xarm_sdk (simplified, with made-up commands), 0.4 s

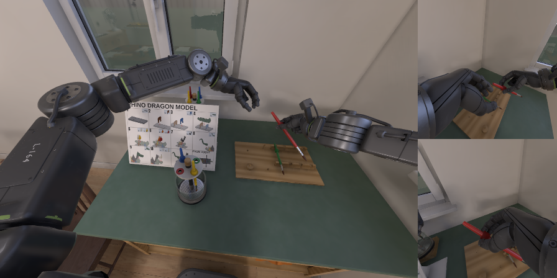R 553 -176 1087, 45 59 -67, 78 -63 -3, 12, tips 13 26 105, 19 52 106, 5 51 105, -8 35 50, -18 33 46. L 556 -68 1148, -44 -59 -68, -79 61 -2, 19, tips 13 -23 104, 20 -55 105, 5 -55 105, -9 -34 56, -18 -33 50. Base. Camera 136 10 1396, 71 10 -69, 14 -99 0
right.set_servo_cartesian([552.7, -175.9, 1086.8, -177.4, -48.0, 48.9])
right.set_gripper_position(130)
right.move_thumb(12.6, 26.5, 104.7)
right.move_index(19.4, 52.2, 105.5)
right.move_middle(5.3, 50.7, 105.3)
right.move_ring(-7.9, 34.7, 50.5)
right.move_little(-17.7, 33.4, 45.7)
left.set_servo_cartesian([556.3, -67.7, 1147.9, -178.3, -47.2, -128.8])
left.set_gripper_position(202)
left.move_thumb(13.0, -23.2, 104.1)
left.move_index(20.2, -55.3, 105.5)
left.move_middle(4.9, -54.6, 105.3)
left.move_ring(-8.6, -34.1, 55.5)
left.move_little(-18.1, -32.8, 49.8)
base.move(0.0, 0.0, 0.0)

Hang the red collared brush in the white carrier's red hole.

right.set_servo_cartesian([541.4, -166.8, 1103.4, -179.3, -50.2, 54.0])
right.set_gripper_position(0)
right.move_thumb(13.6, 33.2, 103.3)
right.move_index(19.0, 49.0, 104.7)
right.move_middle(4.8, 47.2, 104.5)
right.move_ring(-8.0, 34.8, 50.4)
right.move_little(-17.6, 33.2, 46.4)
left.set_servo_cartesian([582.7, -108.4, 1149.6, -179.9, -55.9, -125.3])
left.set_gripper_position(204)
left.move_thumb(12.9, -23.0, 104.1)
left.move_index(20.2, -55.6, 105.5)
left.move_middle(4.8, -54.2, 105.3)
left.move_ring(-8.6, -33.9, 54.8)
left.move_little(-17.4, -32.8, 49.1)
base.move(0.1, 0.0, 0.0)
